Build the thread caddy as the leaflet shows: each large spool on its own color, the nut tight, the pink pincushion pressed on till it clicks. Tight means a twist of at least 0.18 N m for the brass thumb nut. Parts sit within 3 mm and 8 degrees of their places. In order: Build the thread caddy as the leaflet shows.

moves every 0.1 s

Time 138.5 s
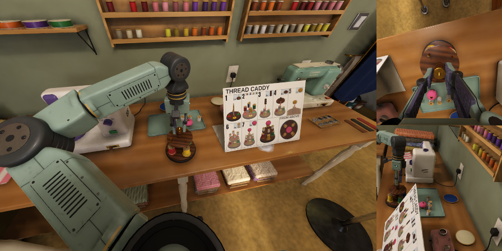C543 R490593348500600500401500513026e422551291

R499500500500547500500
R499500500500521500500
hold
hold
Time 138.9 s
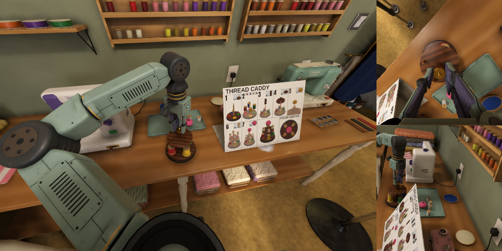C543 R490593348500600500415500552026e422555293

R500500500500500500510
hold
hold
hold
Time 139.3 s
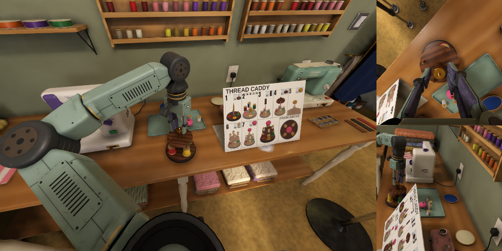C543 R490593348500600500415500553036e422555293

R500500500500496500500
R500500500500475500500
R500500500500453500500
R501500500500444500500
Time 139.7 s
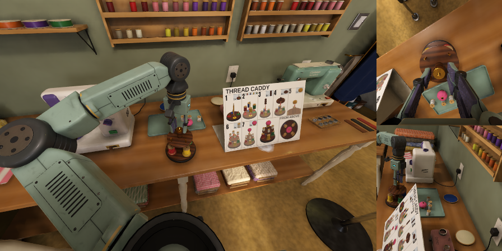C543 R490593348500600500402500519036e422552291

R501500501500441500500e504474490
R501499501500441500500
R500499500500440500500e502487494
R500500500500440500500e501496498
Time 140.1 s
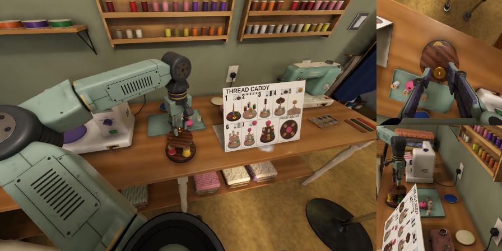C543 R490593348500600500423500436036e423543288

R500501501500441499500e500501500
R500500501500440500500e499501500
R500499501500442500500e500499500
R500500501500442500500e499502501
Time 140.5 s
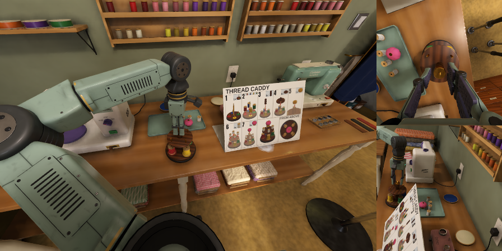C543 R490593349500600500491500400036e424542288

R499500500500442500500e500499499
R499500500500441500500e499502500
R499500500500440500500e499501499
R500500501500440500500e499501500
